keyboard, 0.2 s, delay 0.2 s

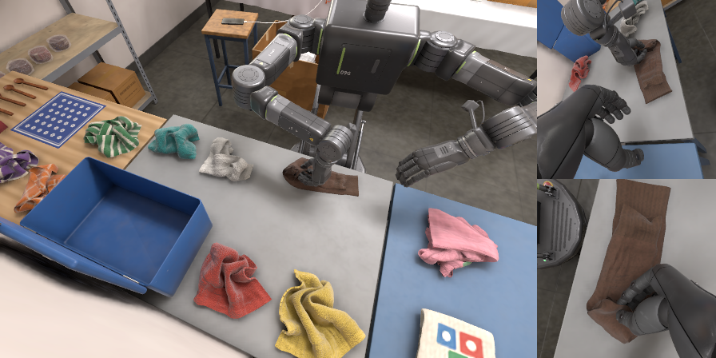R 123 696 493, -56 65 51, 49 76 -44, 1, tips 15 39 124, 21 55 126, 4 55 126, -13 49 122, -27 51 109. L 408 587 398, 0 100 0, 100 0 1, 55, tips 14 -12 125, 21 -82 125, 4 -82 126, -13 -82 122, -28 -85 109. Base. Camera 1514, 0 84 54, 100 0 0

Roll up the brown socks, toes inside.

R> d1 f1 k3 l4 z19 thumb 0 -2 0 index 0 2 0 middle 0 2 0 ring 0 5 0 little 1 -1 0
